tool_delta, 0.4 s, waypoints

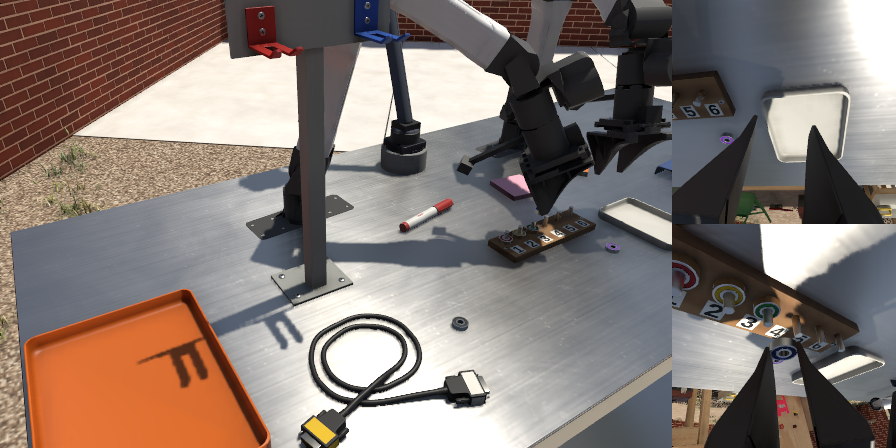R 344 417 746, 49 87 -8, 17 -1 98, 21. L 495 392 843, 6 96 -27, 98 0 19, 42. Camera 1276, 0 52 85, 100 0 0

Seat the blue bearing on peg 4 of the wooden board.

R494512508498498496490 L500500500
